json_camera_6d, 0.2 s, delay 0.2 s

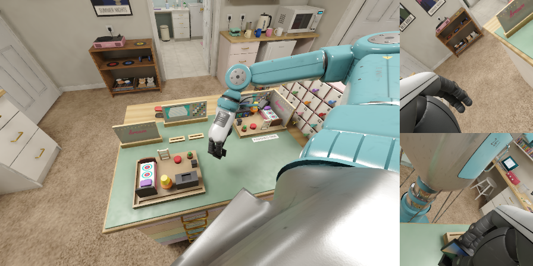R 61 55 480, 0 68 73, -55 61 -56, 1, tips 15 38 124, 24 54 126, 7 55 125. L -459 243 234, 0 67 74, 37 68 -63, 60, tips 15 -9 125, 24 -84 125, 7 -84 125. Base. Head -42 47. Camera 533, 0 -68 -73
{"right": {"position": [0.061, 0.055, 0.480], "rotation": [0.832, 0.404, -0.380, -0.555, 0.611, -0.565], "gripper": 0.001, "thumb": [0.015, 0.038, 0.124], "index": [0.024, 0.054, 0.126], "middle": [0.007, 0.055, 0.125]}, "left": {"position": [-0.459, 0.243, 0.234], "rotation": [0.929, -0.276, 0.248, 0.371, 0.685, -0.628], "gripper": 0.060, "thumb": [0.015, -0.009, 0.125], "index": [0.024, -0.084, 0.125], "middle": [0.007, -0.084, 0.125]}, "base": [0.000, 0.000, 0.000], "head": [-0.735, 0.822]}

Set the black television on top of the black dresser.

{"right": {"position": [0.021, 0.072, 0.468], "rotation": [0.959, 0.207, -0.195, -0.284, 0.703, -0.652], "gripper": 0.000, "thumb": [0.017, 0.051, 0.120], "index": [0.022, 0.048, 0.123], "middle": [0.006, 0.048, 0.122]}, "left": {"position": [-0.459, 0.243, 0.235], "rotation": [0.929, -0.276, 0.247, 0.371, 0.685, -0.627], "gripper": 0.059, "thumb": [0.015, -0.010, 0.125], "index": [0.024, -0.084, 0.125], "middle": [0.007, -0.083, 0.125]}, "base": [0.000, 0.000, 0.000], "head": [-0.736, 0.822]}
